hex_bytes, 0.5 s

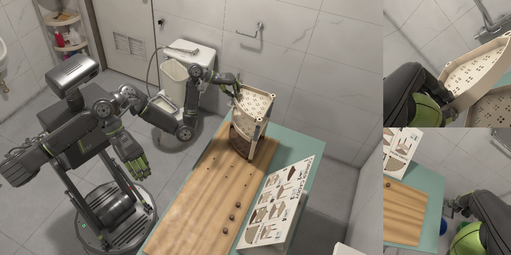R -183 886 624, 0 100 0, 72 0 -70, 96, tips 15 -12 123, 21 106 124, 4 106 125, -13 107 122, -28 104 102. L 206 1020 1112, 50 86 -5, -86 50 4, 2, tips 15 -36 125, 21 -52 126, 4 -53 124, -13 -54 122, -28 -49 109. Base. Camera 1338, 0 75 66, 100 0 0

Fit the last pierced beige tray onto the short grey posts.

8008008008008008000008008008008008008008008008008008008008008008007FD87F8D7800800800FFF800800800800800800800800800800800800800800800800800800
